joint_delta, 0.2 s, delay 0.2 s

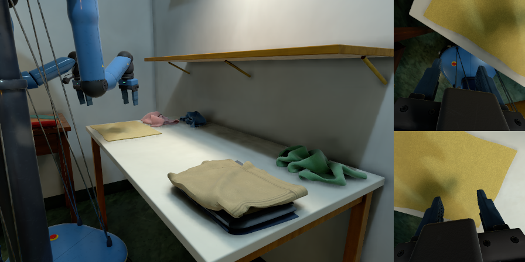R joints -14 -2 119 -1 -109 21, 423 -137 165, 13 1 -99, -13 -99 -3, 57. L joints -29 -13 129 -3 -108 14, 336 86 162, 14 -2 -99, -23 -97 -1, 58. Torso joints 756. Base. Camera -679 -970 350, 90 37 -25, 38 -92 0

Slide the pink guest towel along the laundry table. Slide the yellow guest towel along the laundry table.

R530614302500549607497 L436561375517525467496 B500500500
